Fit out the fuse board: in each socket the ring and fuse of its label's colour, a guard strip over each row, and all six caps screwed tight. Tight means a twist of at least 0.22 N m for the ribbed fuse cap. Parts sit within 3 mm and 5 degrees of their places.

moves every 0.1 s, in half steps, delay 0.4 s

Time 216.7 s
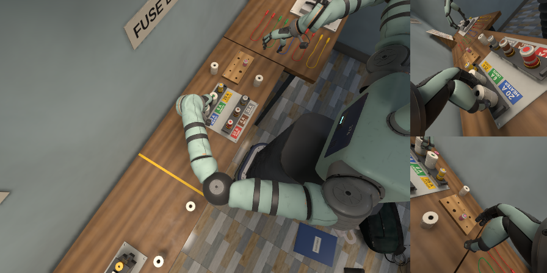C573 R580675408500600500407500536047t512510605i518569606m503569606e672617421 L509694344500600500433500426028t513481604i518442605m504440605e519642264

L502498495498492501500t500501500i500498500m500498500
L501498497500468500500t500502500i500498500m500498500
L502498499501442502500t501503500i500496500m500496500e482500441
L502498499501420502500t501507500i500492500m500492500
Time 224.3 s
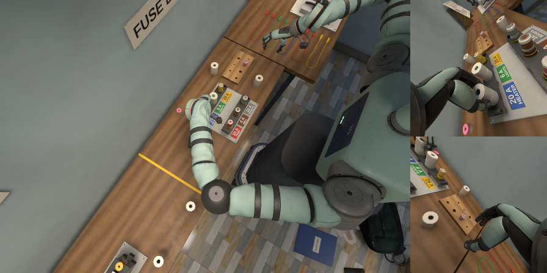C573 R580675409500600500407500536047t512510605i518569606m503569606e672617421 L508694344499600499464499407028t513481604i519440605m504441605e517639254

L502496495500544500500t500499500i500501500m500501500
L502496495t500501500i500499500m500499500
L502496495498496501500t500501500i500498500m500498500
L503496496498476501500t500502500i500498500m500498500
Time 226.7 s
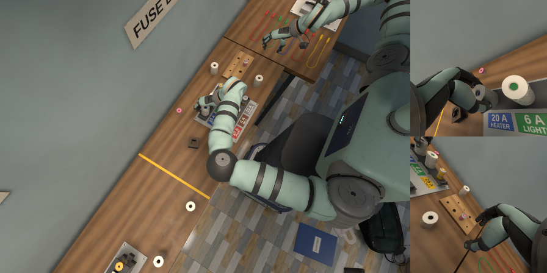C573 R580675409500600500407500536047t512510605i518569606m503569606e672617421 L508694345500600500600500504033t513485605i518438606m503439606e520635273

L504498498499586498500t501479495i499512496m500505497
L504498498500602500500t501475493i499517495m501508497
L503498496502608499500i500517495e490492430
L504498495502608499500t502476493i500518495m501509498
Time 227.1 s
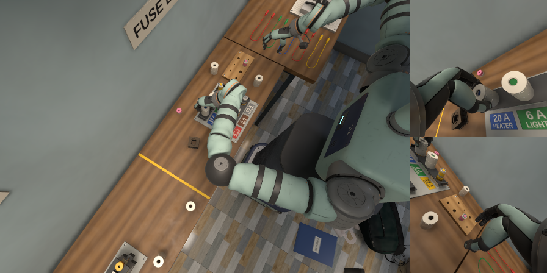C573 R580675408500600500407500536047t512510605i518569606m503569606e672617421 L508694344500600500597500477030t513484605i518440606m503441606e518636266

L504498495500606500500m500509497
L503498496499602498500
L500498496501600497500
L500496496502600499500
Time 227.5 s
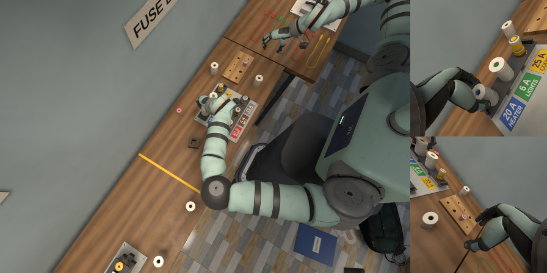C573 R580675408500600500407500536047t512510605i518569606m503569606e672617421 L508695344500600499542499409028t512481604i518440606m504441606e516635252

L502496495502604499500
L502498495501608497500
L502496495499604498500
L502496495500592500500t502480494i499518495m501509497
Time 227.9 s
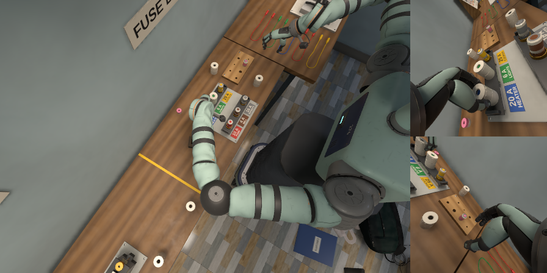C573 R580675409500600500407500536047t512510605i518569606m503569606e672617421 L508695344499600499477499403028t513481604i518440606m503441605e516637252

L502496495500564500500t501491498i499508498m500504499
L502496495500534500500t501500500i500499500m500499500
Lt500501500
L502496495498494501500t500501500i501498500m500498500e502508499
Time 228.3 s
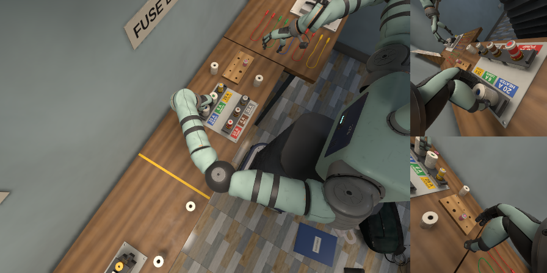C573 R580675409500600500407500536047t512510605i518569606m503569606e672617421 L508695344500600500416500446028t513481604i518440606m503441605e520641270

L503496496498468501500t500502500i500498500m500498500e491514466
L503496496500442500500t500504500i500496500m500497500
L501496497501418502500t500508500i500493500m501491500
L501498497501400502500t500506500i500495500m501493500
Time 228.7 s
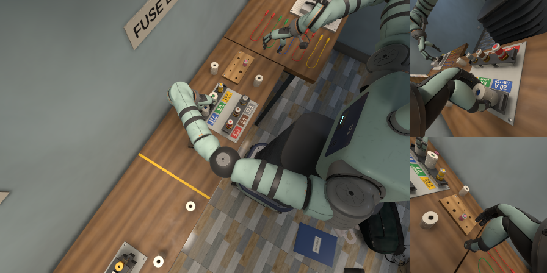C573 R580675408500600500407500536047t512510605i518569606m503569606e672617421 L508695344500600500410500457032t513483604i518437606m503439606e522642275

L501498497500392500500
L502498499502390499500
L504496500503392501500
L506496499502396499500
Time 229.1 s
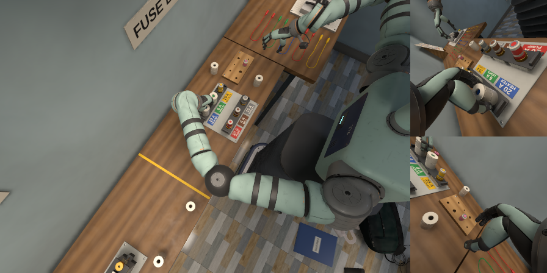C573 R580675408500600500407500536047t512510605i518569606m503569606e672617421 L508695344499600499448498415045t512489605i518432606m503432606e518643258

L503496501502396499500
L501496502503392501500
L498496501503390501500
L497496499501390502500t500498500m500501500
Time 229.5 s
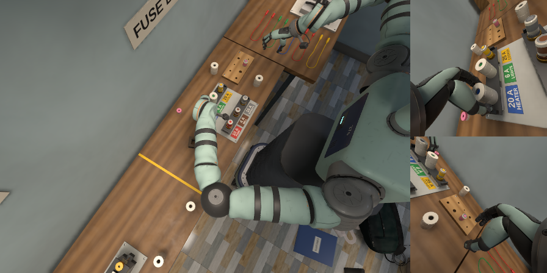C573 R580675408500600500407500536047t512510605i518569606m503569606e672617421 L508695344500600498527498404047t512490604i518431606m503431606e516636250

L499496498499396503500t500494500i500505500m500506500
L502496499499406503500
L501496497498432501500t500495500m500506500
L501496497498462501500t500496500i500506500m500506500
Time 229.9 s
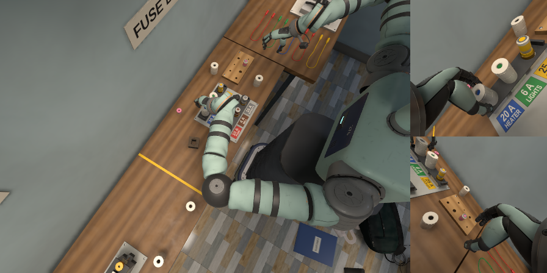C573 R580675408500600500407500536047t512510605i518569606m503569606e672617421 L508695344501600501593499463046t512489604i518431606m503431606e517639260

L502498495498484501500t500499500i500507500m500506500
L500498496t500501500i500507500m500506500
L501498497500498500500i500502500
Lt501489498i499507498m500503498
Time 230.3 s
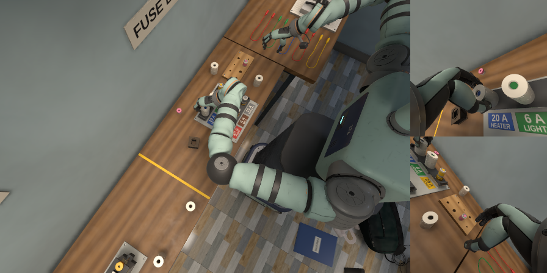C573 R580675409500600500407500536047t512510605i518569606m503569606e672617421 L508695345500600500600500505033t512484605i518438606m504439606e520639272

Lt502479495i499512496m500505497
L504496498500504500500t503473493i499516495m500508497
L501496497500512500500t503475493m500508497
L501496497500530500500i499517495m500509497
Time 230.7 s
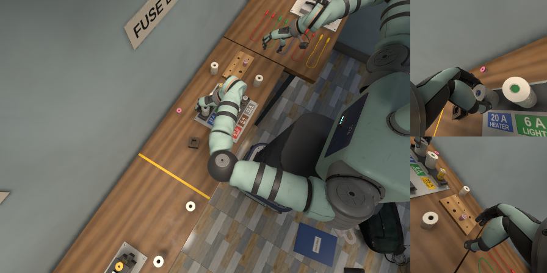C573 R580675408500600500407500536047t512510605i518569606m503569606e672617421 L508695344500600500600500507030t512484604i518441606m503442606e520639272

L501496497500554500500
L501498497500578500500e485502438
L503498496502598499500
L503498496501606497500
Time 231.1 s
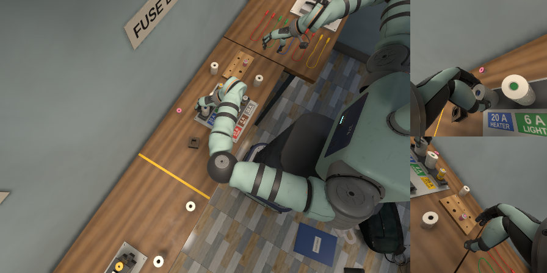C573 R580675408500600500407500536047t512510605i518569606m503569606e672617421 L508695344500600500600500495028t513482604i518441605m503442605e520639270

L503498496499610498500
L504498495500608500500
L503498494502602499500t500476493
L502498495502600499500
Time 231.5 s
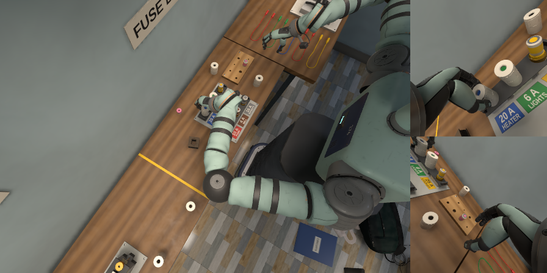C573 R580675408500600500407500536047t512510605i518569606m503569606e672617421 L508695345500600499574499433028t513482604i517441605m503442605e517639255

L500498496500600500500
L500496496499602498500
L500498496501608497500
L502498495501606497500
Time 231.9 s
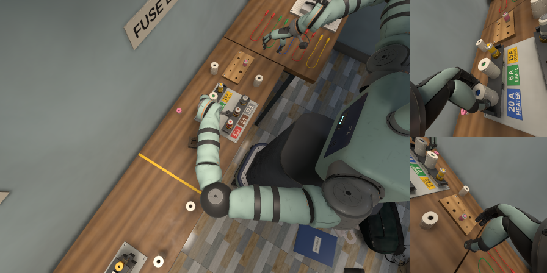C573 R580675409500600500407500536047t512510605i518569606m503569606e672617421 L508695344499600499494499400028t513481604i517440606m502442605e516637250

L502496495499596498500t497478493i500520494
L503496494500578500500t493479493
L505496493500550500500
L505496493500524500500t488480493m503508497
